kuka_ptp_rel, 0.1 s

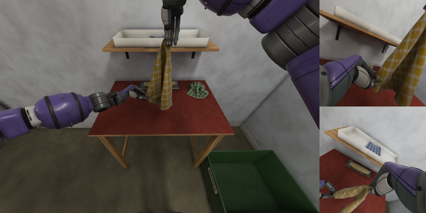R joints 114 16 -69 77 65 -102 60, 547 -30 469, -5 0 -100, 99 -11 -5, 0, tips 12 39 125, 17 51 125, 3 50 126, -13 47 122. L joints 77 53 -91 95 33 0 100, 543 77 207, 10 -84 -53, -98 1 -20, 0, tips 14 -40 125, 22 -52 126, 3 -49 126, -12 -47 122. Torso joints 525. Base. Head 0 46. Camera 102 0 582, 70 0 -72, 0 -100 0

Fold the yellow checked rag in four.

R: GRIP(0.1)
